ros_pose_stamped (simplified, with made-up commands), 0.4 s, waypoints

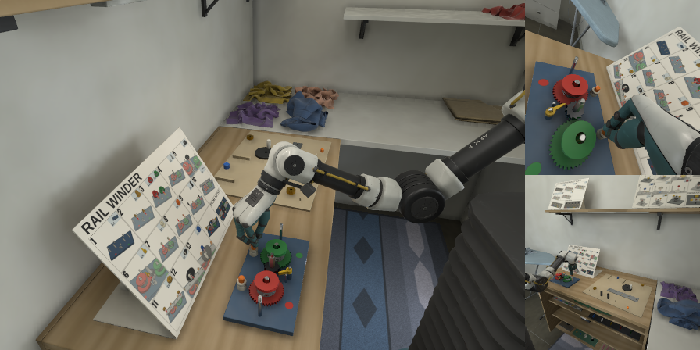R 619 -138 61, 1 0 -100, 78 63 1, 0, tips 15 42 124, 24 47 124, 6 48 123, -10 41 61, -22 40 55. Base. Camera 577 462 642, 3 -84 -54, -100 -4 0
pose: {position: {x: 0.6193, y: -0.1382, z: 0.0607}, orientation: {x: 0.430, y: 0.903, z: 0.002, w: 0.002}}
gripper: {position: 0.0000}
thumb: {thumb_x: 0.0152, thumb_y: 0.0422, thumb_z: 0.1241}
index: {index_x: 0.0237, index_y: 0.0468, index_z: 0.1245}
middle: {middle_x: 0.0064, middle_y: 0.0475, middle_z: 0.1233}
ring: {ring_x: -0.0097, ring_y: 0.0415, ring_z: 0.0606}
little: {little_x: -0.0215, little_y: 0.0401, little_z: 0.0548}
base: {forward: 0.0000, left: 0.0000, turn_left: 0.000}

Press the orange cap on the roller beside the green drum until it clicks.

pose: {position: {x: 0.6187, y: -0.1384, z: 0.0644}, orientation: {x: 0.429, y: 0.903, z: 0.000, w: -0.001}}
thumb: {thumb_x: 0.0182, thumb_y: 0.0692, thumb_z: 0.1111}
index: {index_x: 0.0197, index_y: 0.0358, index_z: 0.1195}
middle: {middle_x: 0.0044, middle_y: 0.0365, middle_z: 0.1182}
ring: {ring_x: -0.0098, ring_y: 0.0426, ring_z: 0.0563}
little: {little_x: -0.0218, little_y: 0.0417, little_z: 0.0519}
